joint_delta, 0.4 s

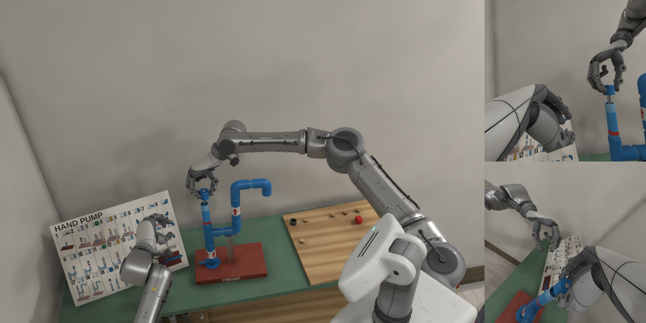R joints 103 38 -90 64 123 -51 -18, 799 -33 366, 0 2 -100, 52 85 2, 25, tips 15 30 134, 26 70 135, 6 72 135, -11 46 60. L joints 48 47 -43 96 48 -20 50, 794 121 303, 33 -69 -65, -81 15 -57, 22, tips 15 -32 134, 25 -70 136, 6 -69 135, -11 -44 71. Torso joints 720. Base. Camera -209 504 1300, 67 -46 -58, -60 -80 -6

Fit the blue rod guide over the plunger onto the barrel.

R497505487528483529515486t498522493i498489497m500488496r500499501 L500500500500500500500499t500500500r500500500 B500500500
